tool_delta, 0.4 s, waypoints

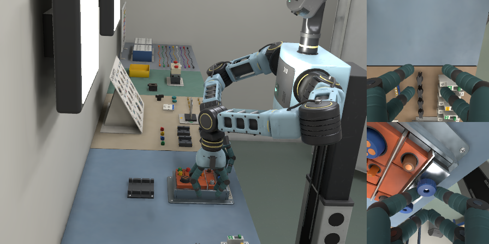R 194 762 1518, 27 91 -31, 76 0 65, 15, tips 17 -16 130, 19 15 129, -19 5 129, -19 -5 130. L 113 670 1205, 0 100 0, 100 0 5, 37, tips 19 27 131, 19 -26 131, -19 -27 131, -19 26 131. Base. Camera 1722, 2 36 93, 100 -6 0

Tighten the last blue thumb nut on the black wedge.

R500500494500501500485t501526485i499462473m500464470r500537469 L500500500500500500501t500500500i500500500m500500500r500499500 B500500500
